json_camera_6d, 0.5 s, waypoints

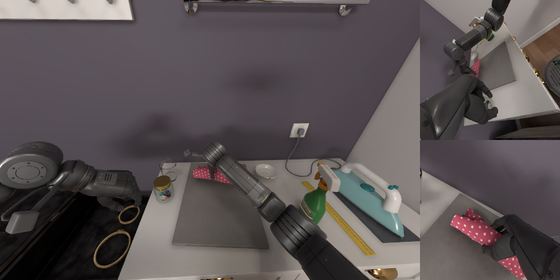R 18 164 665, 0 87 49, 19 -48 86, 25, tips 18 32 125, 21 72 126, 4 71 125, -13 68 122, -28 75 109. L -234 189 401, -5 78 63, -95 15 -27, 13, tips 14 -27 124, 15 -66 125, 6 -43 74, -10 -40 66, -22 -39 59. Base. Camera 744, 0 -87 -49
{"right": {"position": [0.018, 0.164, 0.665], "rotation": [-0.983, -0.090, 0.162, 0.185, -0.481, 0.857], "gripper": 0.025, "thumb": [0.018, 0.032, 0.125], "index": [0.021, 0.072, 0.126], "middle": [0.004, 0.071, 0.125], "ring": [-0.013, 0.068, 0.122], "little": [-0.028, 0.075, 0.109]}, "left": {"position": [-0.234, 0.189, 0.401], "rotation": [0.303, 0.610, -0.733, -0.952, 0.151, -0.267], "gripper": 0.013, "thumb": [0.014, -0.027, 0.124], "index": [0.015, -0.066, 0.125], "middle": [0.006, -0.043, 0.074], "ring": [-0.010, -0.040, 0.066], "little": [-0.022, -0.039, 0.059]}, "base": [0.000, 0.000, 0.000]}

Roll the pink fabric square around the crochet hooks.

{"right": {"position": [0.018, 0.143, 0.652], "rotation": [-0.983, -0.090, 0.162, 0.185, -0.481, 0.857], "gripper": 0.023, "thumb": [0.018, 0.033, 0.125], "index": [0.021, 0.072, 0.125], "middle": [0.004, 0.071, 0.126], "ring": [-0.013, 0.067, 0.122], "little": [-0.027, 0.076, 0.110]}, "left": {"position": [-0.234, 0.189, 0.401], "rotation": [0.300, 0.614, -0.730, -0.952, 0.149, -0.265], "gripper": 0.013, "thumb": [0.014, -0.027, 0.124], "index": [0.015, -0.067, 0.125], "middle": [0.006, -0.044, 0.074], "ring": [-0.010, -0.040, 0.065], "little": [-0.021, -0.039, 0.059]}, "base": [-0.001, 0.000, 0.000]}
